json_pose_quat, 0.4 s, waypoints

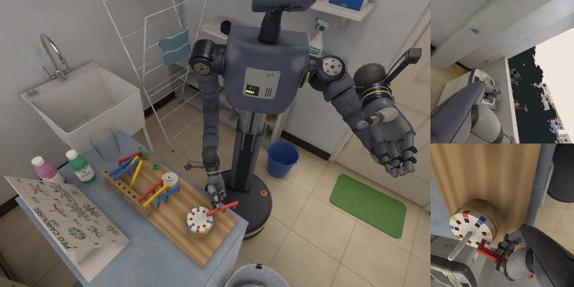R 451 -84 98, 89 45 -10, -9 -4 -99, 6, tips 14 35 124, 23 57 125, 6 57 125, -10 43 56, -22 41 51. L 516 247 656, 85 -52 4, -50 -80 34, 96, tips 15 12 123, 21 -106 124, 4 -106 125, -13 -107 122, -28 -104 102. Base. Camera 876 -25 1003, -64 -12 -76, -21 98 2
{"right": {"position": [0.451, -0.084, 0.098], "rotation": [0.572, -0.633, 0.388, -0.348], "gripper": 0.006, "thumb": [0.014, 0.035, 0.124], "index": [0.023, 0.057, 0.125], "middle": [0.006, 0.057, 0.125], "ring": [-0.010, 0.043, 0.056], "little": [-0.022, 0.041, 0.051]}, "left": {"position": [0.516, 0.247, 0.656], "rotation": [0.309, 0.691, -0.071, 0.650], "gripper": 0.096, "thumb": [0.015, 0.012, 0.123], "index": [0.021, -0.106, 0.124], "middle": [0.004, -0.106, 0.125], "ring": [-0.013, -0.107, 0.122], "little": [-0.028, -0.104, 0.102]}, "base": [0.000, 0.000, 0.000]}

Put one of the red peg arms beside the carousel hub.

{"right": {"position": [0.451, -0.084, 0.088], "gripper": 0.000, "thumb": [0.016, 0.057, 0.116], "index": [0.021, 0.045, 0.121], "middle": [0.005, 0.046, 0.120]}, "left": {"position": [0.515, 0.248, 0.657]}}
